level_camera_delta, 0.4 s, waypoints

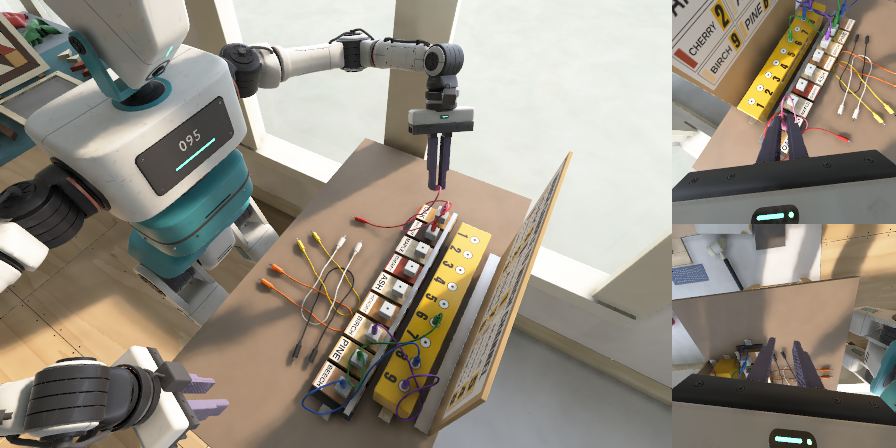R -230 617 115, 19 97 18, -67 0 74, 33. L 207 603 557, 2 86 -51, -100 -1 -7, 11. Base. Camera 788, -3 80 60, 100 4 0

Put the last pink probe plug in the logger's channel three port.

R500500500 L534495372443502496489
